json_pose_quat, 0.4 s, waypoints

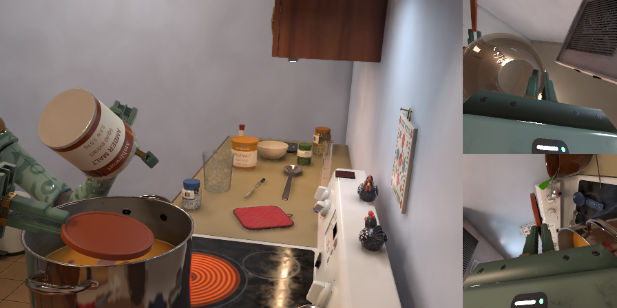R 577 -281 361, 95 19 -26, -25 -4 -97, 9. L 551 -31 458, 32 -80 50, 19 58 80, 8. Base. Camera 914 -835 635, -17 95 -27, 98 19 4
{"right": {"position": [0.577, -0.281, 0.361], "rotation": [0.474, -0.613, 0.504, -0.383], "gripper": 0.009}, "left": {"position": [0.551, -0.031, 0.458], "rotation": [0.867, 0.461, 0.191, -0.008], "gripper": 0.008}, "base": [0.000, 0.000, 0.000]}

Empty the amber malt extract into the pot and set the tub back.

{"right": {"rotation": [0.473, -0.613, 0.504, -0.382], "gripper": 0.000}, "left": {"position": [0.550, -0.036, 0.457], "rotation": [0.856, 0.483, 0.186, 0.000], "gripper": 0.000}}
